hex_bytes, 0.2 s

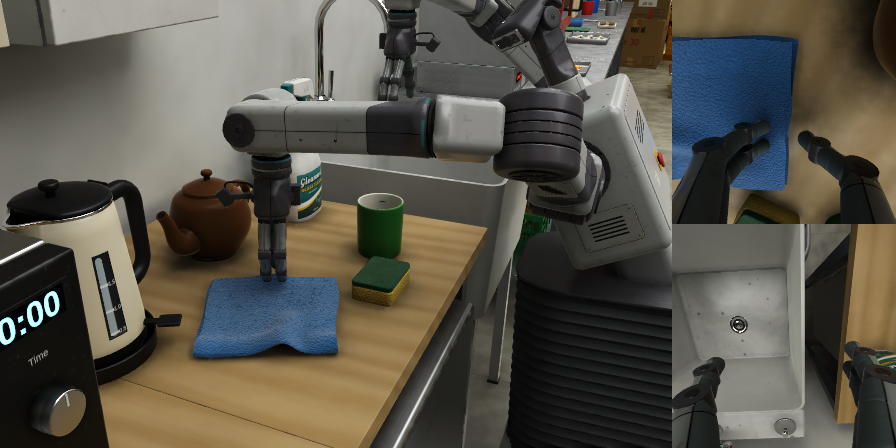R 134 311 1379, 0 100 0, -42 0 -91, 126, tips 0 -75 146, 12 74 147, -12 74 147. L -96 468 905, 0 100 -6, -3 6 100, 30, tips 0 24 146, 12 -23 147, -12 -23 147. Camera 501, 0 40 92, 100 0 0

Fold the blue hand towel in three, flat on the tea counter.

8008008008008008000008008008008008008008008008007FC81085F800800800C3B800800800800800800800800800
